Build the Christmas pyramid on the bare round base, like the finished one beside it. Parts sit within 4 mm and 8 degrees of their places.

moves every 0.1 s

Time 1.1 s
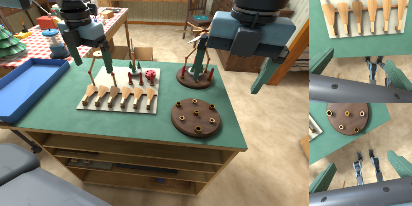C546 R539547310500600500592500462110e592503254 L453559348499600500592501462110e397495296

hold
R500497500 L500497500
R500491500e501503503 L500491500e500491498
R499483499501500500500e501501505 L500483500501500500500e501482497
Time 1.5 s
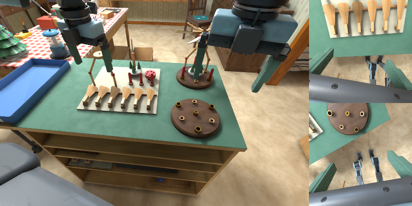C546 R540546311500600500592500462110e592506256 L453558349500600501592501462110e397496296

R500477500e500494503 L500477500e501476496
R500472499e497488502 L500472499e502475496
R500472499500500499500e496485501 L500472499e502475496
R500475499e496483499 L500475500500500500500e502475496
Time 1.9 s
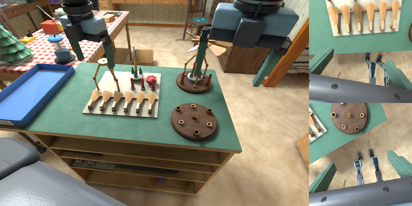C546 R541545314501600501592500461110e592511260 L454557352499600501592501462110e399496298

R500477500501500500500e496482498 L499477500501500499500e502475496
R500478500e496482497 L500478500e501476496
R499478500e495481497 L500478499e503476497
R499478500e494481496 L500478500e504476497
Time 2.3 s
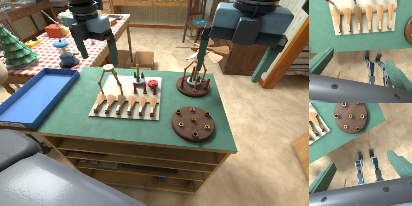C546 R543545318501600502592500461110e593514263 L456558357500600502592501462110e402496301

R500480500e494482495 L500480500e504477497
R500482500e493482494 L500482500e505477497
R501485501e491482493 L500485500e506478497
R501492501499500500500e491487494 L500492501499500501500e508482499
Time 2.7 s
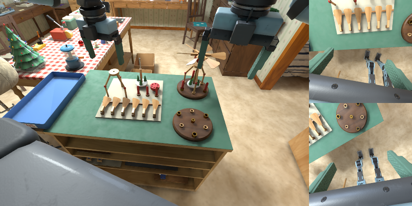C546 R546549326501600502592500461110e593518269 L459562365500600502592500462110e407498307

R501500502498500500500e494497497 L500500502498500501500
R501505502 L500505502
L500504501
R500495500501500500500
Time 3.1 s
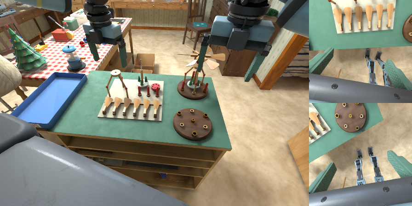C546 R547553329501600500592499461110e592520270 L460565367499600500592500462110e410499310

hold
hold
hold
L497499500
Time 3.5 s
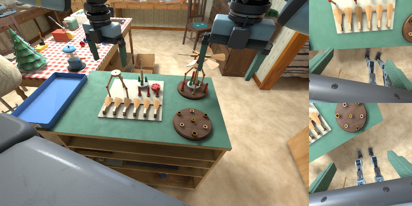C546 R547553329500600500592500461110e592520270 L460565367499600500592501462110e410498310

L492497499500499501500
R499499499 L487495499500498501500
L483494499500498501500
L479495499500497501500
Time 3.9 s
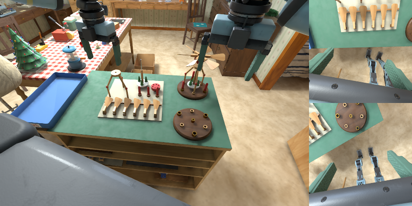C546 R547553329500600500592500461110e592520270 L454563367498600500593502464110e407498308

L475495498500497502500e488496490
L471493496499496502500e486495487
R500499500 L467493494499496501500e483497487
L464494492498495501500e480499485
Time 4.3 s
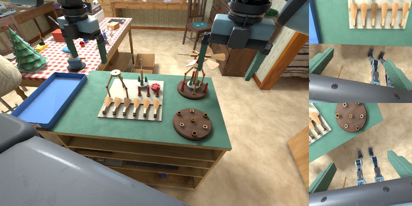C546 R547553329500600500592500461110e592520270 L443561365496600499595503469110e401497303

L461495491498495501500e479500484
L460497488497495501500e478503484
L460498486496495501500e477504482
L460501483496495500500e476506482
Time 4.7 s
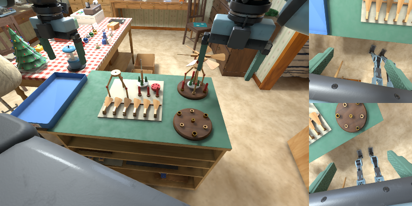C546 R547553329500600500592500461110e592520270 L424560359496600494597503477110e391498296

L461503480495495499500e475509481
L463506478494496498500e476511481
L465511476493496498500e476515482
L469512475493497497500e476518482
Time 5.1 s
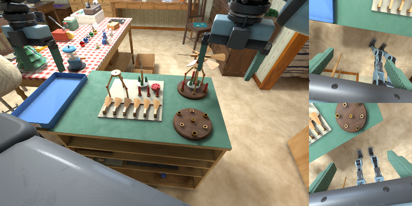C546 R547553329500600500592500461110e592520270 L409563350500599485599497483110e380503288

L473515475493497496500e478520483
L477518476493498496500
L482519477493498495500
L487520480493498495500e484525489
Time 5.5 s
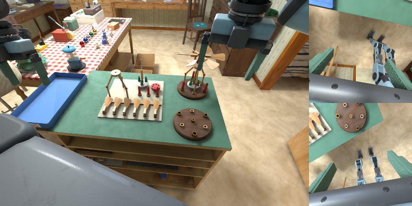C546 R547552329500600500592500461110e592519270 L399571339508597475598488487110e371513281

L491521484495497496500e486526492
L494521489496496497500e489526495
L497520493498495497500e491525496
L500521497498495498500e493525497
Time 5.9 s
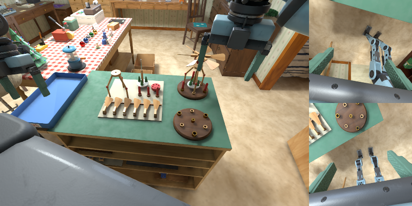C546 R547553329500600500592500461110e592520270 L397579336514595471598483493110e366524278

L503518501500494499500e495524500
L505518504500494500500e497523502
L508517506501494500500e499523505
L510517508501494501500e500521505
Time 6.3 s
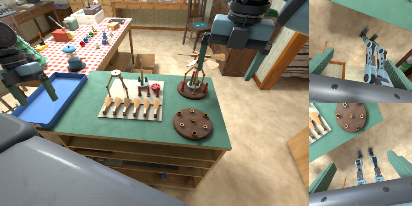C546 R547553329500600500592500461110e592520270 L399587337517595472598482501110e364534279

L513514510502495501500e502518508
L514512511502496501500e504515510
L516511511502497501500
L517508513503497502500
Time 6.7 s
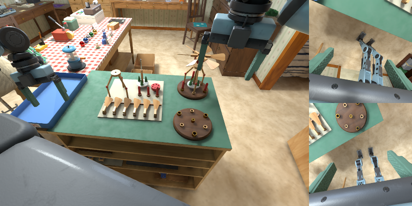C546 R547552329500600501592500461110e592519270 L406593342517596477598484508110e366541283

L518508513503497502500e507512515
L518505513503498502500e508508515
L519501514504498503500e509504516
L519501514503498503500e509504515
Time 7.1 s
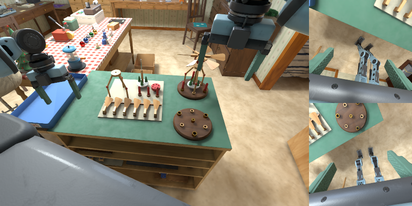C546 R547553329500600500592500461110e592520270 L413595347514597481599487510110e369545289

L517499514504499503500e509502514
L516498513504499503500e509500513
L516496512504499503500e509498513
L515495512504499504500e508498511
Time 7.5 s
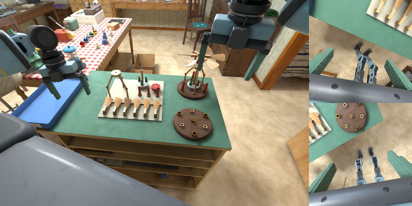C546 R547553329500600500592500461110e592520270 L420594353510599487599491511110e373545295

L513495512505499504500e508498511
L511493511505499503500e507496509
L510494509504499503500e507495509
L509493509504500503500e506495507
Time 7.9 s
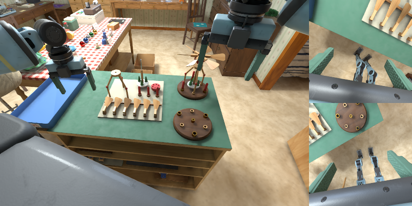C546 R547552329500600500592500461110e592519270 L426591358504600494599496513110e377544299

L508494508503500503500e506495507
L507495507503499502500e505495506
L506496506503499502500e504496505
L505495504
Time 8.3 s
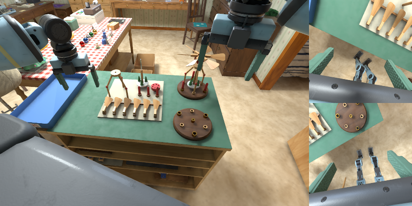C546 R547552329500600500592500461110e592520270 L428588360501600499599499513110e379542302

L503496503502500501500
L502498502
L501499502
L500499501
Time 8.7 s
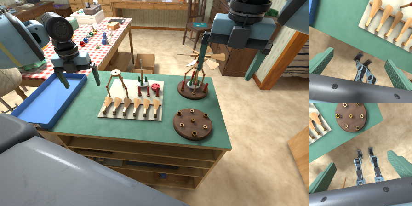C546 R547552329500600500592500461110e592519270 L429588361500600500599500513110e380541303

hold
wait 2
B504500497
B514502490
B529503479
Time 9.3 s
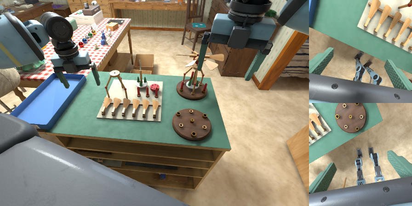C546 R547552329501600501592500461110e592520271 L429587362501600500599499513110e380541304

B543504469
B553505461
B558506458
B559505457
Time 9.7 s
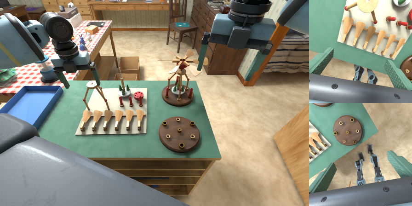C546 R547552329500600500592500461110e594519271 L429588361500600500599500513110e382541308

B554505461
B544504467
B531503477
B516501488
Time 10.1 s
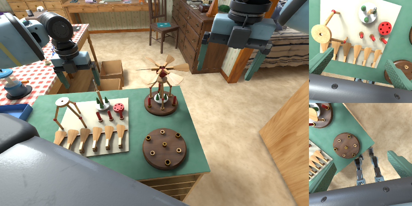C546 R547553328500600500592500461110e592519269 L429588361500600499599500513110e379541301

hold
L499498496501500500500
hold
hold
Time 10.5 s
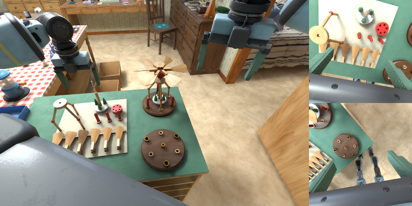C546 R547552329500600501592500461110e592519271 L429587361500600500599500513110e380541304

hold
hold
hold
R501500499 L500501499
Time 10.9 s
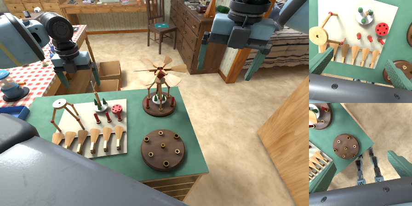C546 R547552329500600500592500461110e592519270 L429588361500600500599500513110e380541303

R506500498e506495495 L500507500
R512501495e512490491 L500515500
R522499491e519486485 L499526499
R530500487e526491481 L498536499
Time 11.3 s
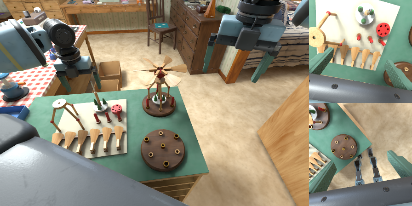C546 R552553326501600500592499461110e597516266 L429594361500600500599500513110e379543302

R537498484e530495478 L499543499
R541501482 L499550499
R543500482 L499549499
R543501482 L499545499500500500460
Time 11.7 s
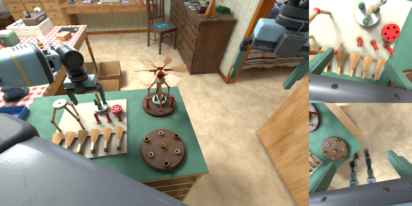C546 R567552320500600501592500462110e610516256 L429611361500600500599500513110e380547303

R543500482 L499535499500500500460
R542499482e524498472 L499524500501500500460
R540500483e521494471 L500515500
R536499484e518497474 L500509499
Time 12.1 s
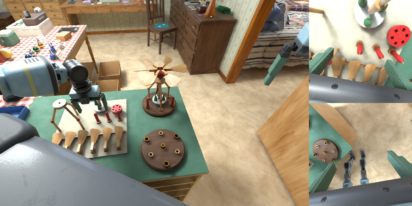C546 R587552311500600501592500462110e621516244 L428625361500600500599500513110e381550303

R528501488e513502482 L499505499
R520499492 L500500501500500500460
R513500495 L500501501500500500460
R508501497 L500501500500500500461
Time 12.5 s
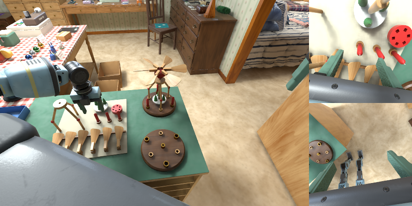C546 R597553307500600500592500461110e625517238 L428627361500600500599500513064e381551304

R504500498
hold
hold
hold
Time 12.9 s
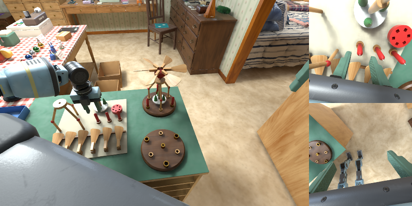C546 R598552307501600500592500462110e626517238 L428627361500600500599500513040e381551304

L499506500499499500500
L498512500
L499520500499500501500
L500524500
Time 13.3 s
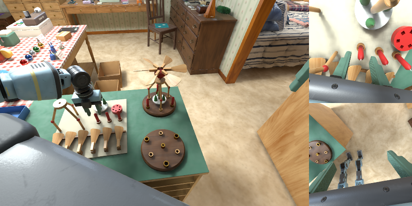C546 R598552307501600500592500461110e626517238 L428633361499600499599501514040e382552304

L500524500500500500500
L500520500
L500514500
L500508500
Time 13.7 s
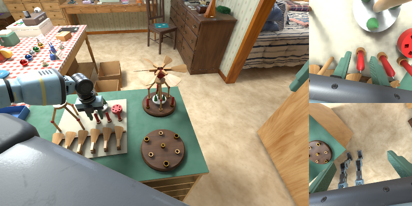C546 R598552307501600500592500461110e626517238 L428640361500600499599501514040e384556306

L500504500
hold
hold
L500500500500500500460
